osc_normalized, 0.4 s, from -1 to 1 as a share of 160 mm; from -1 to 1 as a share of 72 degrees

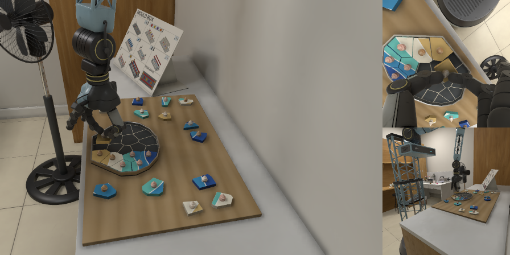R 472 169 72, 0 2 -100, -67 74 1, 8, tips 0 -17 158, 30 111 168, 0 14 160, -30 111 167. Base. Camera 441 -645 615, 30 78 -54, 94 -32 6

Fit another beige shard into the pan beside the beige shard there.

[-0.083, 0.047, -0.091, -0.001, -0.003, 0.076, 1.00, 0.000, 0.000, 0.000, 0.000, 0.000, 0.000, 0.000, 0.000, 0.000, 0.000, 0.000, 0.000, 0.000, 0.000, 0.000]
